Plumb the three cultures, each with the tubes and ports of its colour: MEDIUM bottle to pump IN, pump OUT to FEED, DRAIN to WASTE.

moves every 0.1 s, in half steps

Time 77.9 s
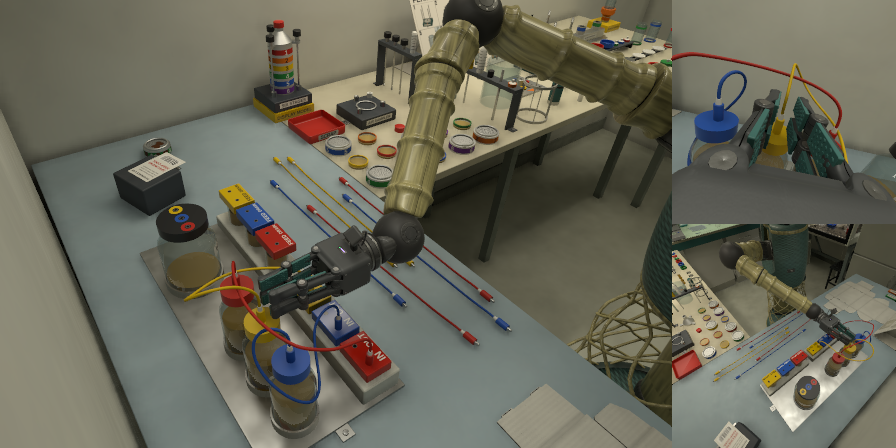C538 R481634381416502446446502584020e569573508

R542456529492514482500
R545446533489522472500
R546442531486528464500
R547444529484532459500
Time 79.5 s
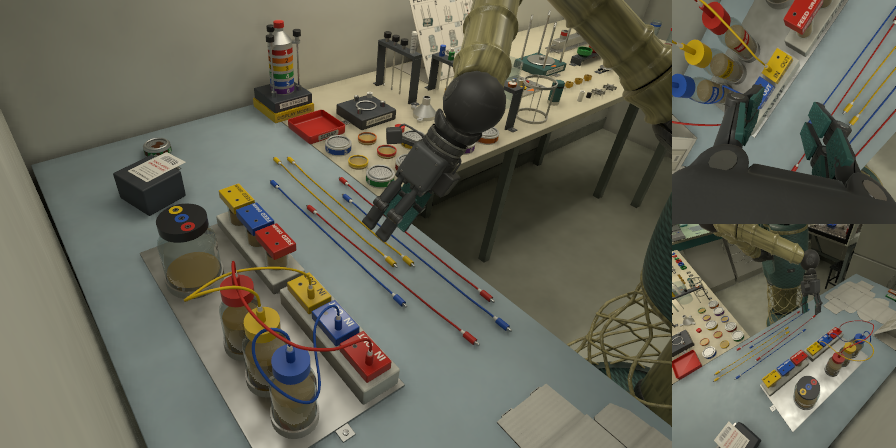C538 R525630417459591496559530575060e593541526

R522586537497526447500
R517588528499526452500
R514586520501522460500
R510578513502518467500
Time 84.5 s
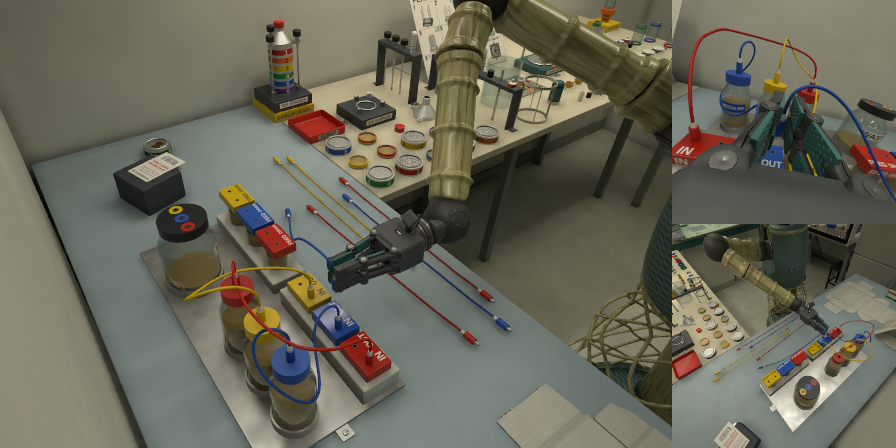C538 R504645401416504446446502584011e576566524

R478526485502492511500
R486518492
R491512496
hold
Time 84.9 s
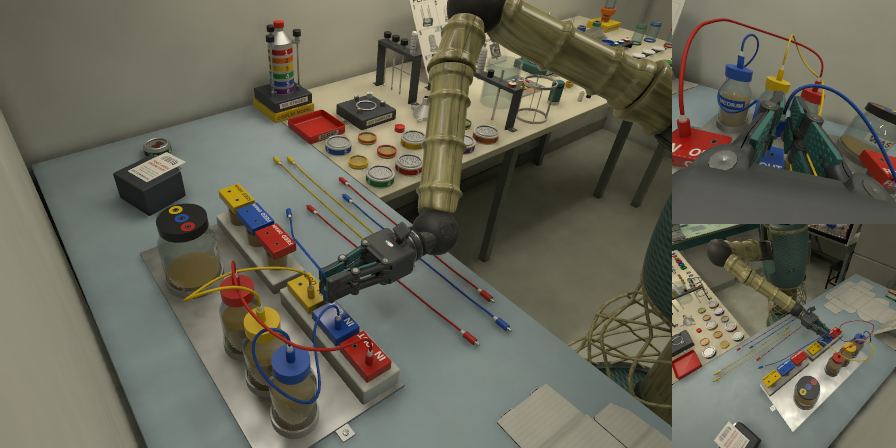C538 R501648400417501444444500583011e573571522

hold
hold
hold
hold
R499514502
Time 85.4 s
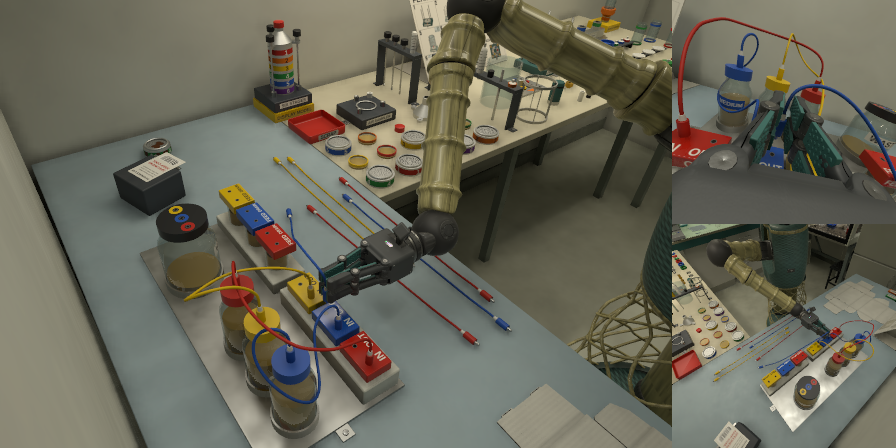C538 R501648400417501444444500583011e573571522

R499528504
R499530502
R500526500
R503520499
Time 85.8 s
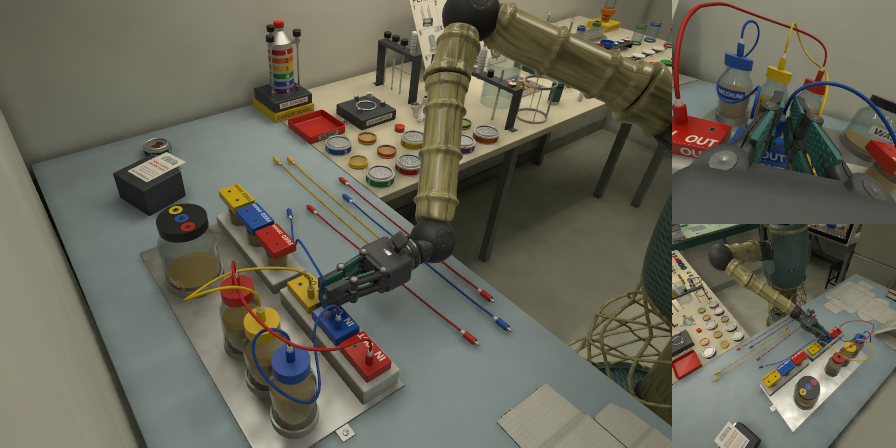C538 R501654400417501444444500583011e571576522

R500518500
R500520500
R500522500e493516491
R500528500e493514491
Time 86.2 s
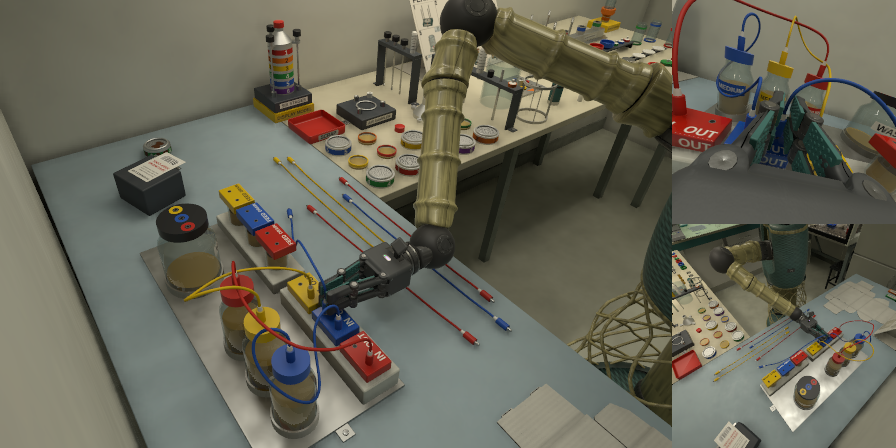C538 R501657400417500444444499583011e570578521

R501532498501500498500e492516493
R500536500e493518495
R500532500e495512496
hold
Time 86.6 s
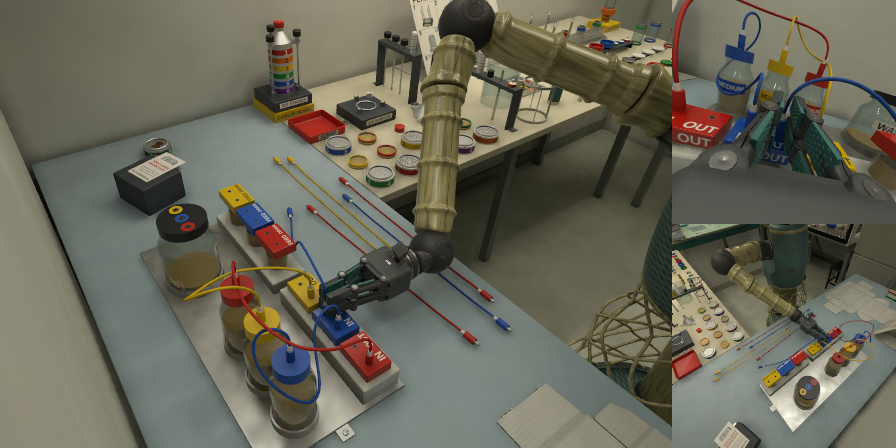C538 R501658400417498444444499583011e569581520

R499530497
R499520497
R499510497
R501502498
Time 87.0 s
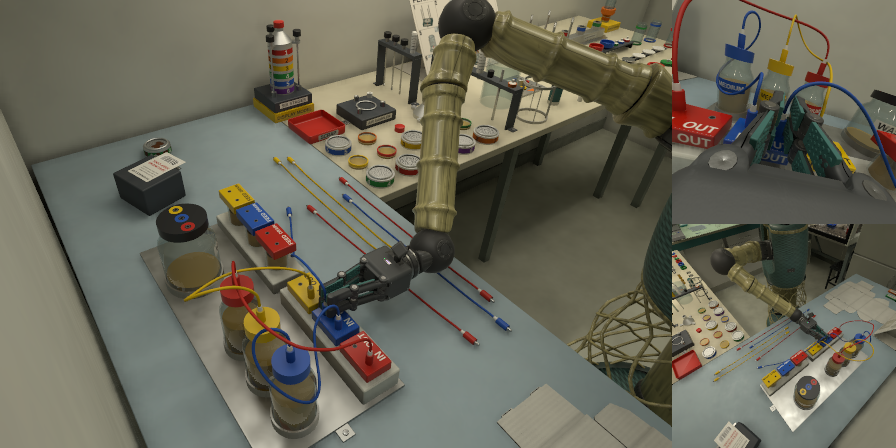C538 R501658400417499444444499583011e569580521

R501494498
hold
R501494498
hold
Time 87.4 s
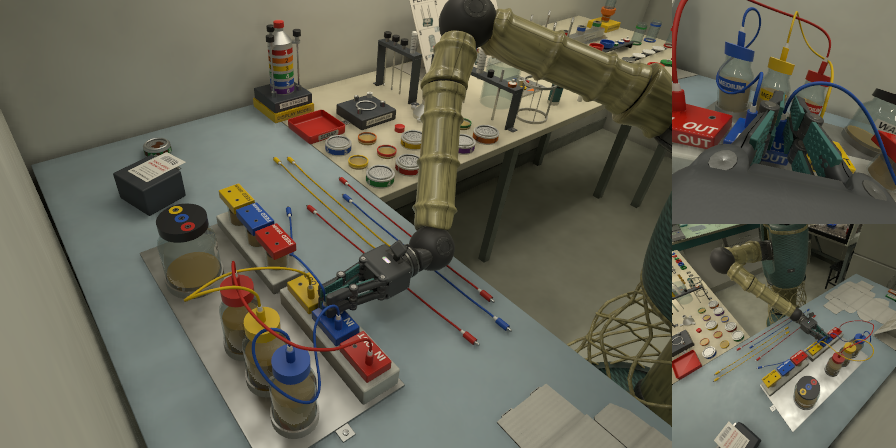C538 R500658400417501444444499583011e570578521

hold
R501496498500500500510
R501498498499500502509
hold
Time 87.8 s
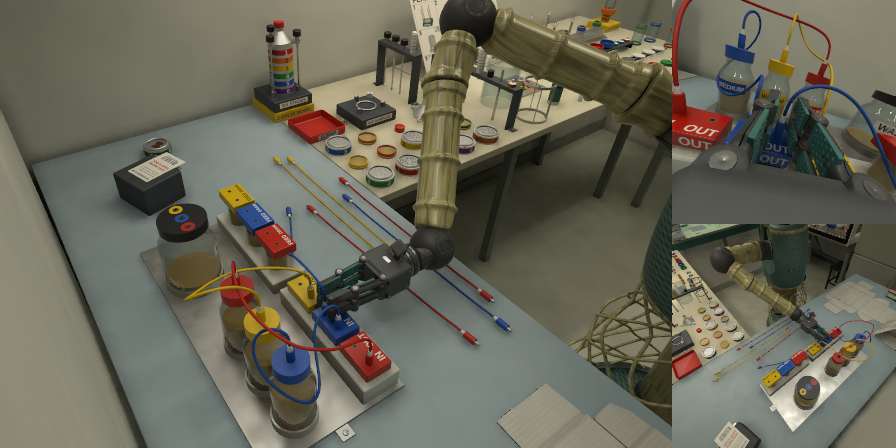C538 R501657400417501444444499583020e570578521

R501504503
R509500505
R517496511501502498500
R530490518507504498500
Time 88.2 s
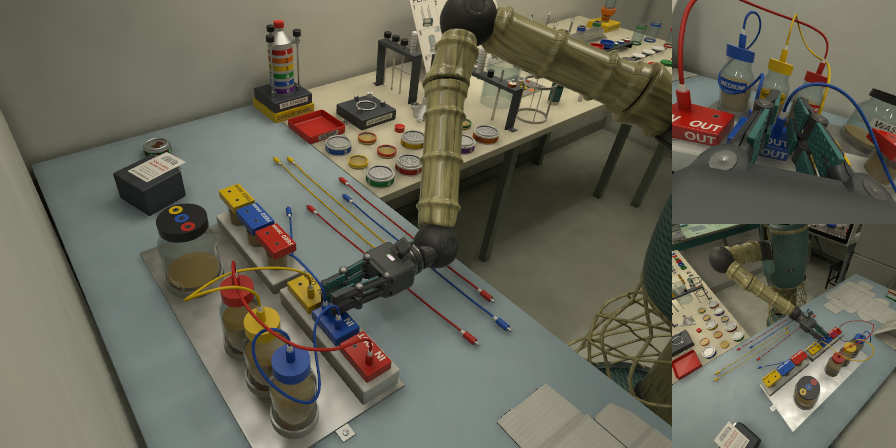C538 R503657402416502445445499584020e570578522

R539482526513510499500e521448502
R543474527523516496500e529418481
R541470527533524493540
R533468526540530490540
